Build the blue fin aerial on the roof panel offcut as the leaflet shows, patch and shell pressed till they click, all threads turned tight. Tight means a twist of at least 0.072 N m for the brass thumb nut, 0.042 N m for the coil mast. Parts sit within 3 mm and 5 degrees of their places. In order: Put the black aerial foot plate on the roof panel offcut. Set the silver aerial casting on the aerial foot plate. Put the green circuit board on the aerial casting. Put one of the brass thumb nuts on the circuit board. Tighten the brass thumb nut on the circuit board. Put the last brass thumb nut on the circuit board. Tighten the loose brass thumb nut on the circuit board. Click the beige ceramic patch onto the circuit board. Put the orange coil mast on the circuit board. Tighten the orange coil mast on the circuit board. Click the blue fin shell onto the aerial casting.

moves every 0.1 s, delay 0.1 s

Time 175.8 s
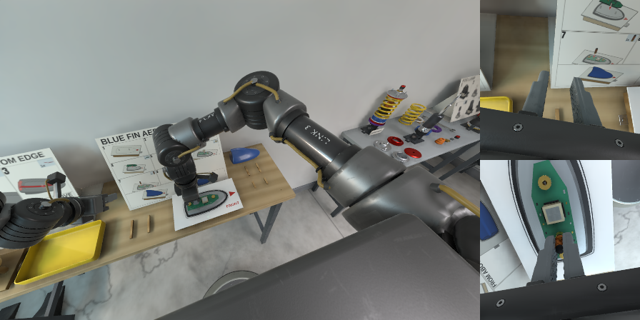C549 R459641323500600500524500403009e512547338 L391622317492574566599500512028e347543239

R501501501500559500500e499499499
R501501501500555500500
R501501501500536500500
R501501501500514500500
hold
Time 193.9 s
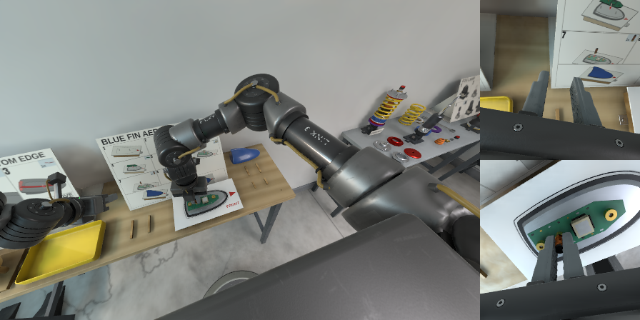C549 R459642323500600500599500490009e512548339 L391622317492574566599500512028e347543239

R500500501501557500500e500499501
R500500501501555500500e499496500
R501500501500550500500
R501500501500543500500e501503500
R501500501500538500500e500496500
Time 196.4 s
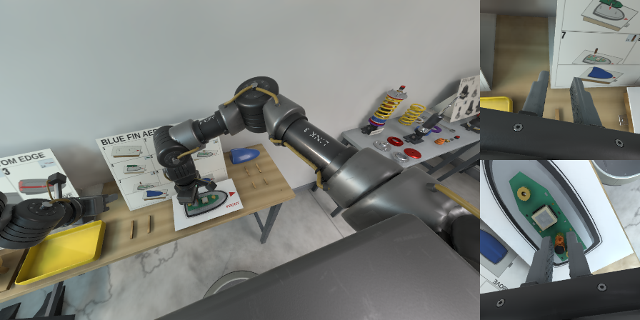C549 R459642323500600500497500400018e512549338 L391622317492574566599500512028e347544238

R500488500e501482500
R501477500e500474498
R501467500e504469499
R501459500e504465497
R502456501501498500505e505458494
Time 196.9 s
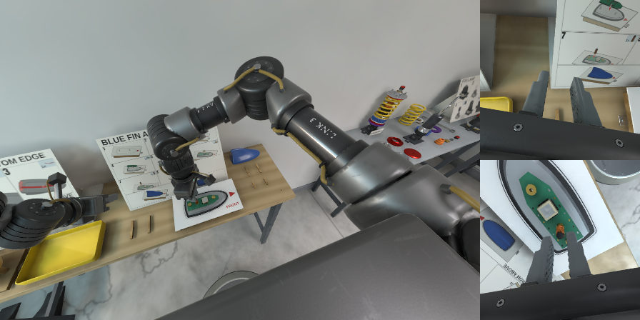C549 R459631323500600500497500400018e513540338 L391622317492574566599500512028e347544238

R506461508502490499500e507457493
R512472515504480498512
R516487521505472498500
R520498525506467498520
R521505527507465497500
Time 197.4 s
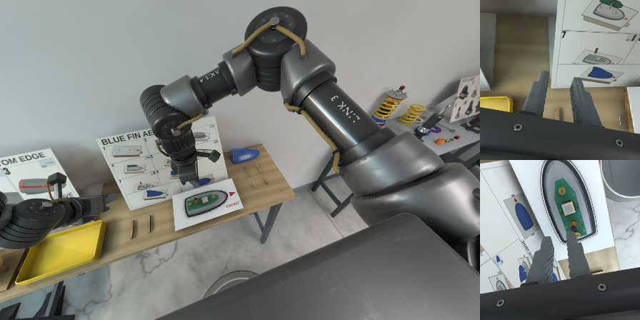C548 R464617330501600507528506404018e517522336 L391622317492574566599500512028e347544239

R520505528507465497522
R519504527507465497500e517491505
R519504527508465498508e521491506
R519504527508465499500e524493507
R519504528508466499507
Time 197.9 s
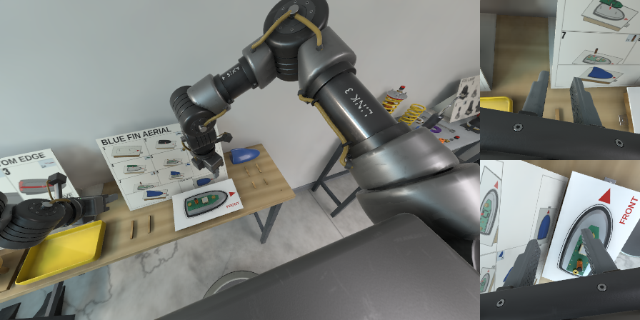C549 R475620345496598521583515446053e529517340 L391622317492574566599500512028e347544239

R519504528508466499500
R518504526509466500508
R517504526509465501500
R517505526509465501508e546514514
R517505526509465502500e552520514
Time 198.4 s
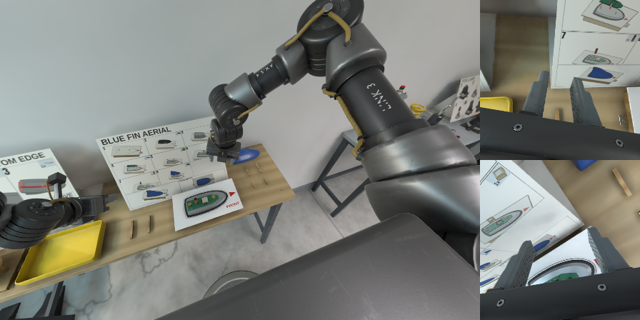C549 R483621358482594528598519501075e543518344 L391622317492574566599500512028e347544238

R517506526509465503508e557525512
R516506526509466504500e557526508
R516506526509466504505e555528504
R515506526509465505500
R515508526509465505500
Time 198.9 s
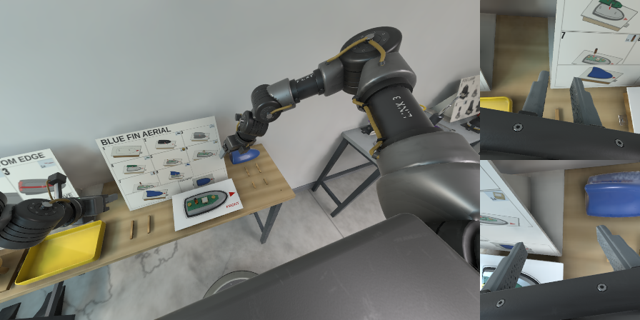C549 R492625371460588524578519560089e570530349 L391622317492574566599500512028e347544238

R515510527509465506500e535524497
R515510527508466507500e524524498
R516511527508466508500e516527499
R516511527508465508500e505525501
R516513526508465508500e491522504
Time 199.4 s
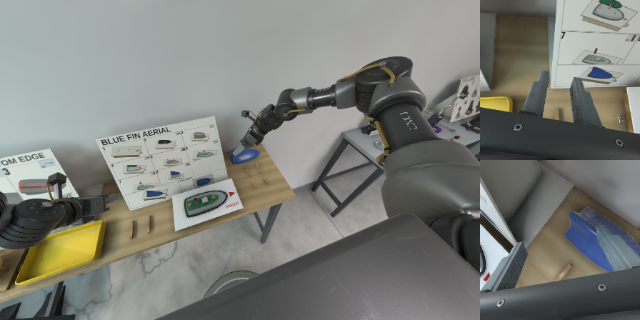C549 R500630386440580505525514596089e586543348 L391622317492574566599500512028e347544238

R515512524507467507500e479521506
R513510520507471507500
R512509516505476506500
R509505511504483504500
R505503506503490503500
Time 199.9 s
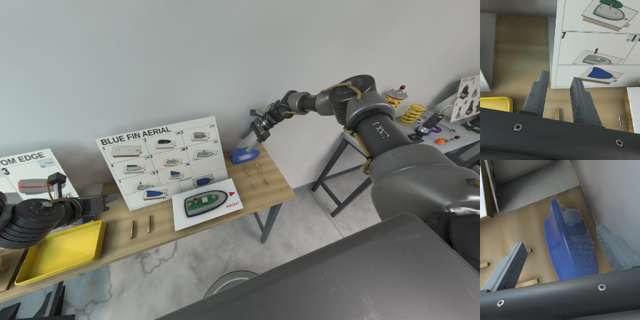C549 R507636397434573480473502596089e577553351 L391622317492574566599500512028e347544238

R502501502501495501500
hold
R500500500500500500500
hold
hold
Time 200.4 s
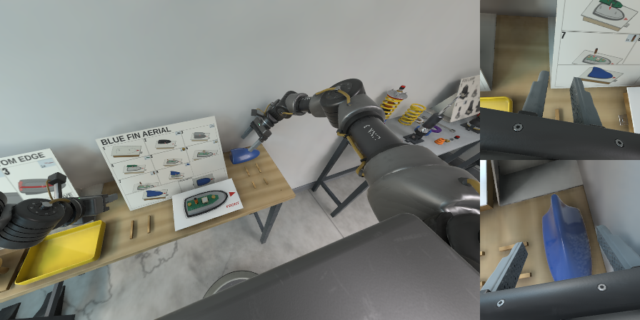C549 R508636398435572477466500594089e572556351 L391622317492574566599500512028e347544238

R499503500
R498508499
R495516498500499500500
R492522498
R491525498
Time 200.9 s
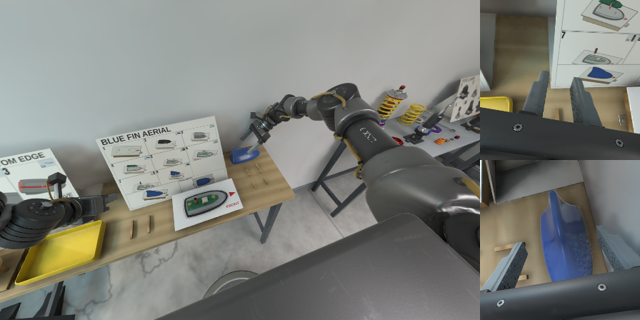C549 R506642397435572476466500594089e569561351 L391622317492574566599500512028e347544238

R493525498
R495520498
R497516498
R497511499
R498509499
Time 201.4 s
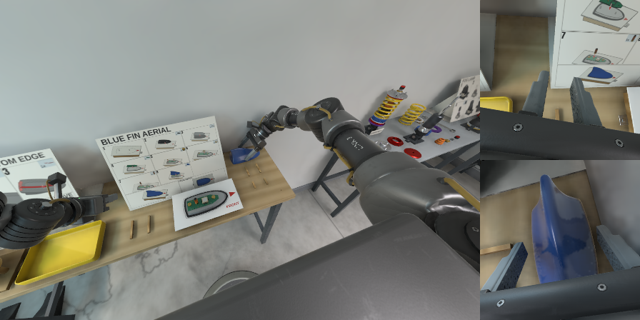C549 R503652396435572476466500594089e565568350 L391622317492574566599500512028e347544238

R499505500
hold
hold
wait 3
R500499501
hold
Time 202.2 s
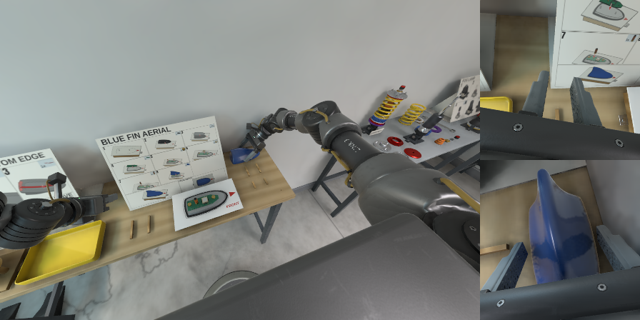C549 R503653396435572476466500594089e564570350 L391622317492574566599500512028e347544238

hold
hold
R500500500500500500476
hold
hold
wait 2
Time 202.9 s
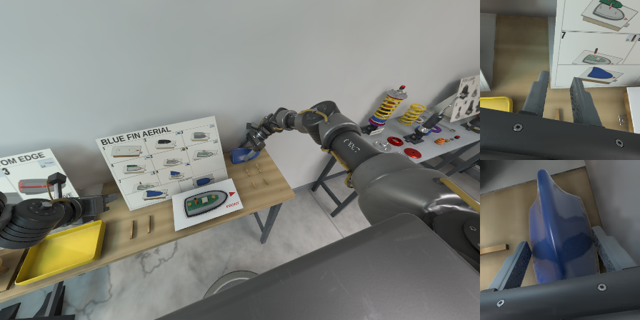C549 R503653396435572476466500594077e563570350 L391622317492574566599500512028e347544238

hold
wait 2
R500499500
R500497500
R500495500
R500493499
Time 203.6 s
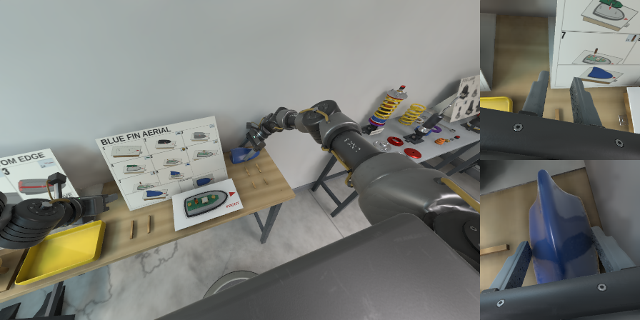C549 R503652396435572476466500594076e564569350 L391622317492574566599500512028e347544238

R501487497
R502481494
R506478483
R510480470
R512480460499499500500e544473494
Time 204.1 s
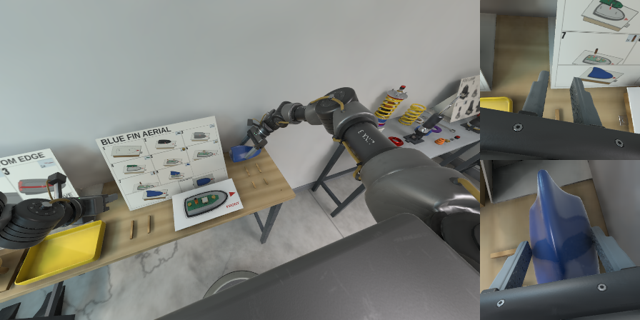C549 R505645391435572476466500594076e571561351 L391622317492574566599500512028e347544238

R512480455e545480492
R509480454
R505481453
R499482453
R493484453
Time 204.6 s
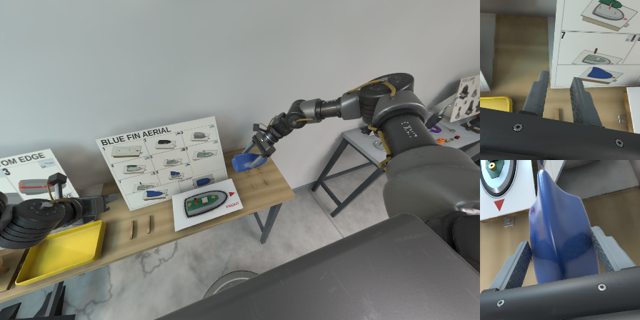C549 R509635369435572476466501594076e593550347 L391622317492574566599500512028e347544238

R484486455
R477489457
R472491461500499501500
R468494462
R466496464e476500508
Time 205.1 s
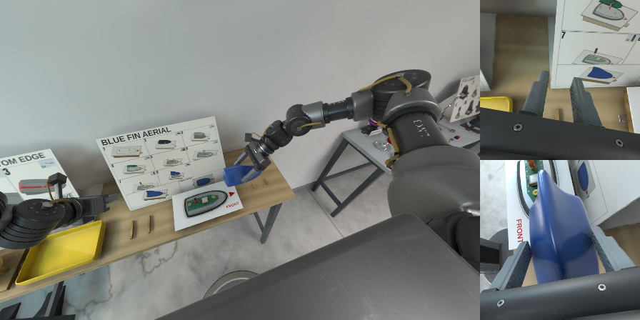C549 R497629345435572475465500594076e596548345 L391622317492574566599500512028e347544238

R463497465
R462498467500501500500
R462500467
R463501470
R464503472
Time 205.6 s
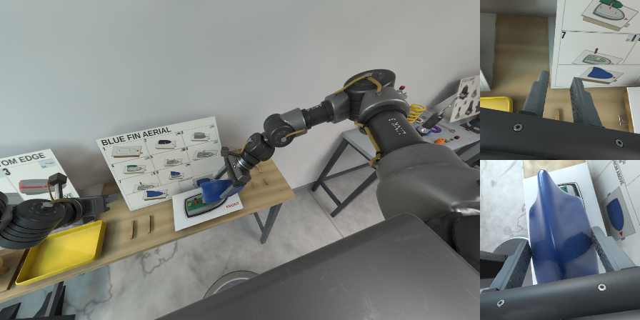C549 R477629327435572476466500594076e579550350 L391623317492574566599500512028e347544238

R469504475e465506506
R475503481500501500500e471502504
R483502488
R490501492
R496500496
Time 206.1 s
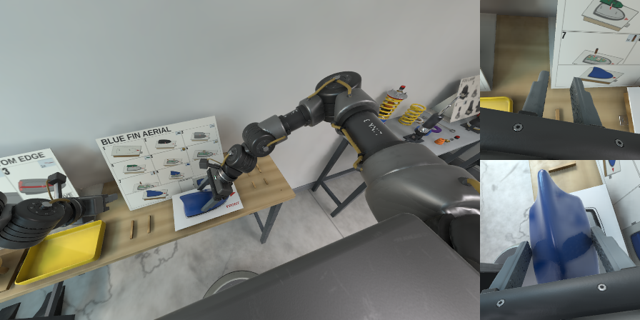C549 R466630318435572476466501594076e566551352 L391622317492574566599500512028e347544238

hold
hold
hold
R499501505500500501500
R498503509
R496506514500500501500
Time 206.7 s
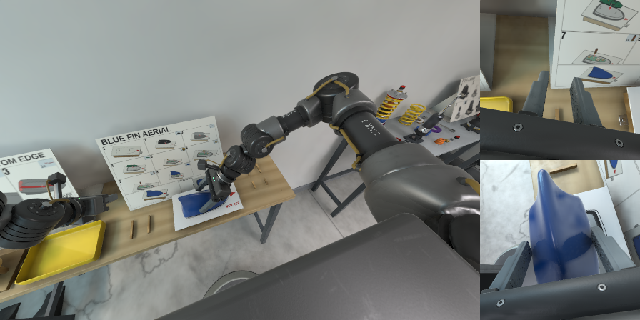C549 R465630318435572476466500594076e565552352 L391622317492574566599500512028e347544238

R494510517
R496516513
R498520505
R500518501
R501513500
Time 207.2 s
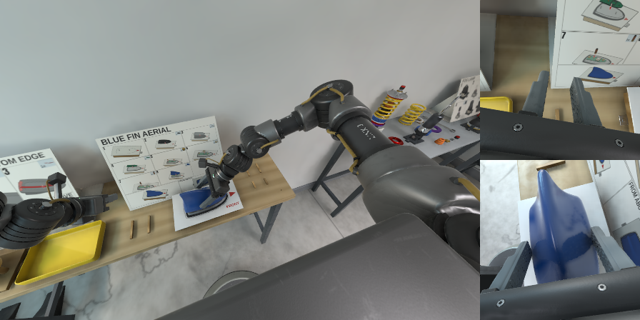C549 R463637324434571476466500594076e563559352 L391622317492574566599500512028e347544238

R501507500
hold
hold
hold
R500501500
R500503500500500501500
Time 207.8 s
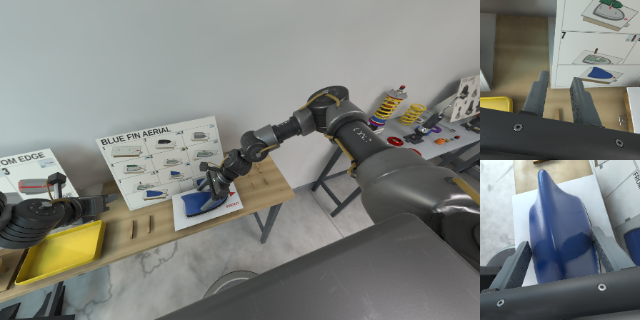C549 R463640325434571476466500594076e563560352 L391622317492574566599500512028e347544238

R500504499
R501505500
R500505500
R500505500
R500504499
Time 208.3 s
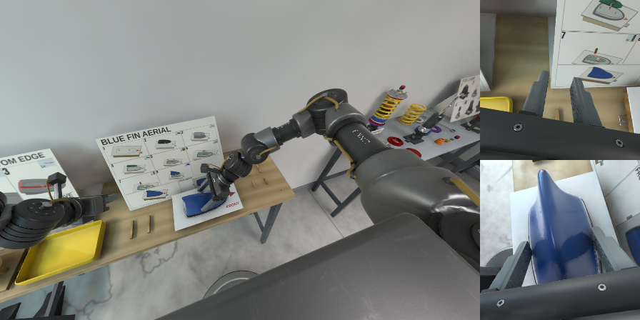C549 R463642325433571476466500594076e563562351 L391622317492574566599500512028e347544238

hold
R500500500
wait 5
R501503500
R500505500
R500508500
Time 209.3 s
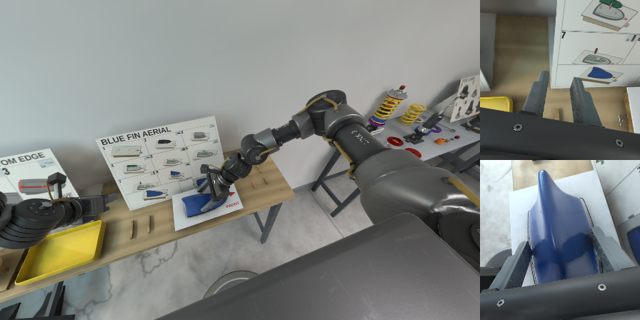C549 R463643324433570476466500594076e563563351 L391622317492574566599500512028e347544238

R500510500
R501512500
R501514500
R501515500
R501517500
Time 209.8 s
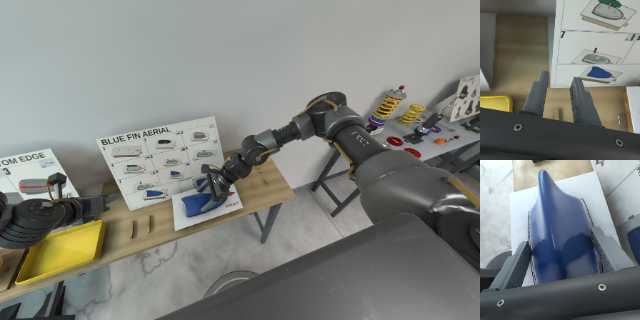C548 R462643325432569476466500594076e564564352 L391622317492574567599500512028e346544239

hold
hold
hold
R500513500
R500510500
R500506500
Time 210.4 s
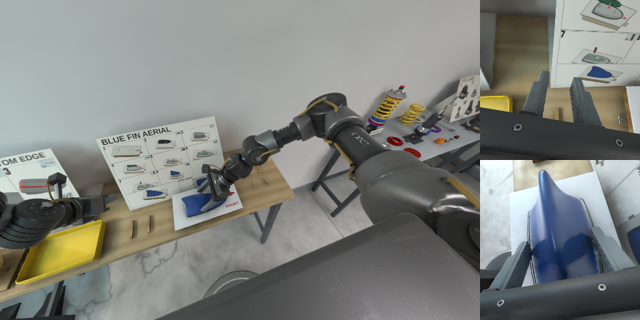C548 R462643325432569475466500594076e564565352 L390622317492574567599500512028e346544239

R500503500
R500502500
R500500500
R500499500
R500497500
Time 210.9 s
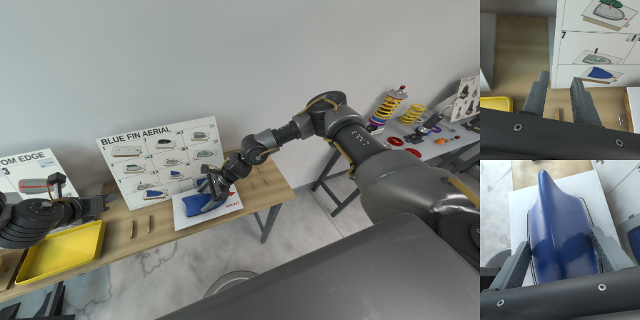C549 R463643324433571476466500594076e563563351 L391622317492574566599500512028e347544238

hold
hold
hold
R500500500500500500500
hold
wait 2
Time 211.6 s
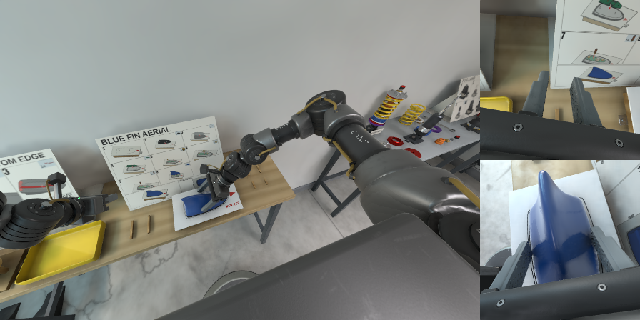C549 R463643324434571476466500594076e563563351 L391622317492574566599500512028e347544238

R501500500500500500516
hold
hold
hold
R500499499
R500494500500500501500
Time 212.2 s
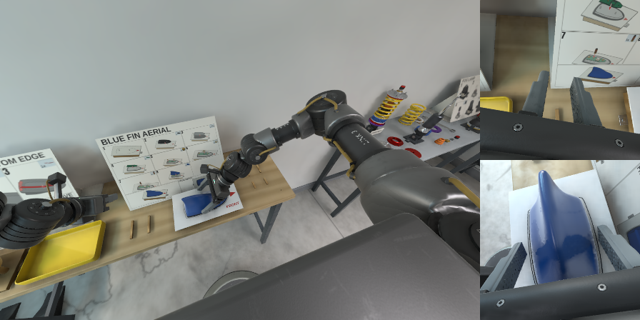C549 R463643324434571476466500594092e563563351 L391622317492574566599500512028e347544238

R500487500
R500479500
R501472499
R505465498
R511463495
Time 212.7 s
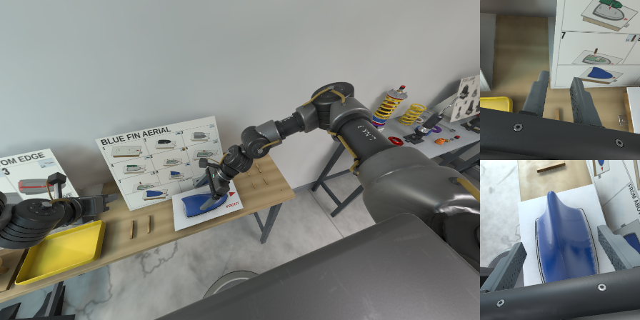C549 R463633324433570476466500594092e565558352 L391622317492574566599500512028e347544238

R518464489
R523469484e521475497
R523476483e521478497
R518484485
R511490490
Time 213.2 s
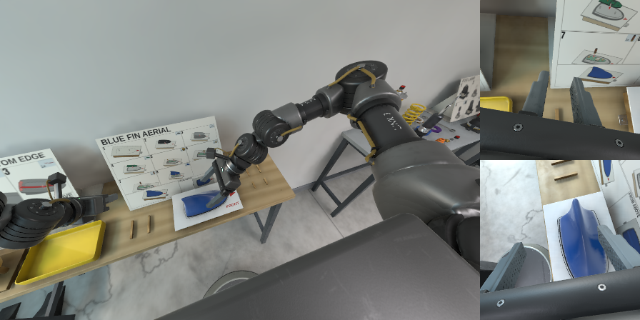C549 R474617317433570477466499594092e576544351 L391622317492574566599500512028e347544239

R506495494
hold
hold
hold
hold
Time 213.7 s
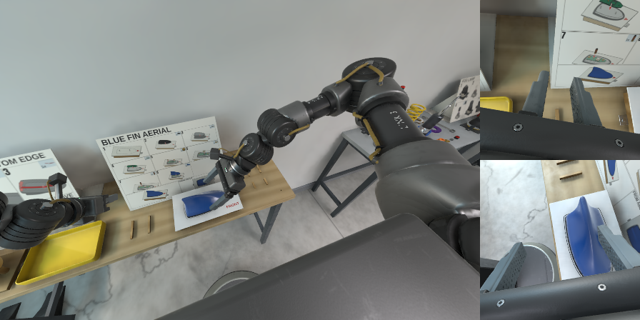C549 R475616316433570476466500594092e577543350 L391623317492574566599500512028e347544238

hold
hold
hold
hold
hold
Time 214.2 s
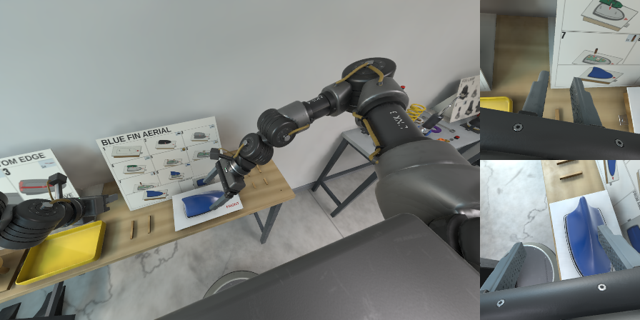C549 R475616316433570476466500594092e577543350 L391623317492574566599500512028e347544238

done
